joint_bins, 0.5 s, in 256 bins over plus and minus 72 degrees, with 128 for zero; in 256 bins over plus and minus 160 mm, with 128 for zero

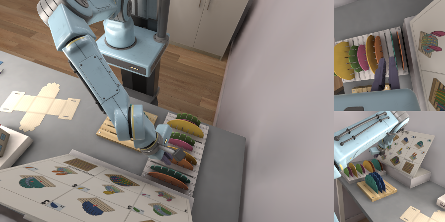R joints -8 64 48 74 -29 39 121, 595 447 919, 0 59 -80, 100 0 0, 8. Torso joints 532. Camera 779 448 1447, -56 -10 -82, -33 94 11

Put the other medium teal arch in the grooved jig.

123 134 127 116 127 135 124 32 128
